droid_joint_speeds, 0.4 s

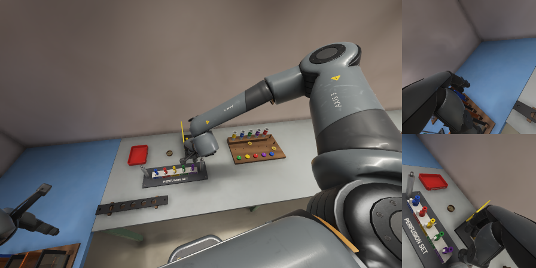R joints 95 58 -112 116 -135 48 -88, 483 -90 168, -1 -2 -100, 98 19 -2, 35, tips 17 21 123, 26 72 124, 6 73 125, -13 40 66. L joints 28 132 -48 144 -118 60 -66, 328 402 262, 0 1 -100, -51 -86 -1, 96, tips 17 13 122, 29 -106 123, 6 -107 125, -18 -107 121. Torso joints 730. Base. Head -17 48. Camera 125 -24 723, 64 -20 -74, -30 -95 0

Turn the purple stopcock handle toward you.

[-0.02, 0.00, -0.04, -0.04, -0.04, -0.16, -0.14, 0.63, 0.000, 0.000, 0.000, 0.000, 0.000, 0.000, 0.000, 0.000, 0.000, 0.000, 0.000, 0.000, 0.00, 0.00, 0.00, 0.00, 0.00, 0.00, 0.00, 0.00, 0.000, 0.000, 0.000, 0.000, 0.000, 0.000, 0.000, 0.000, 0.000, 0.000, 0.000, 0.000, 0.000, 0.000, 0.000, 0.000, 0.00, 0.00]
